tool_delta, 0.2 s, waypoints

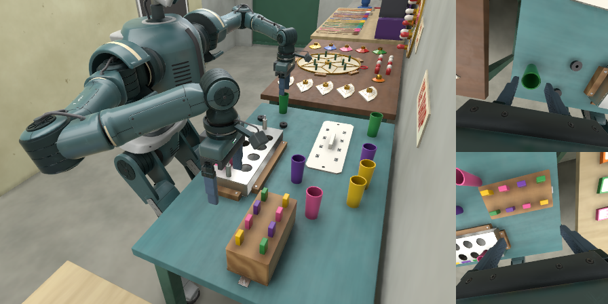R -26 424 511, 0 100 0, -43 1 -90, 110. L 206 519 1199, 0 100 0, -45 0 -89, 53. Base. Camera 627, -3 57 82, 100 5 0

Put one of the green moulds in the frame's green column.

L500499515 B500500500
